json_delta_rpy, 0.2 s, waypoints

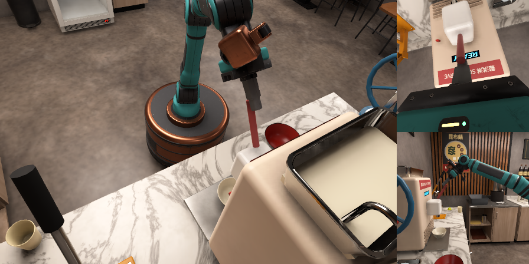R 765 312 453, 51 50 -70, -71 71 0, 0. Camera 1220 239 871, -62 -7 -78, -24 97 10

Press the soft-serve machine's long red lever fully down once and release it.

{"arm": {"position": {"x": -19.9, "y": -19.7, "z": -21.7}, "rotation": {"roll": -1.0, "pitch": 1.2, "yaw": -0.1}}}
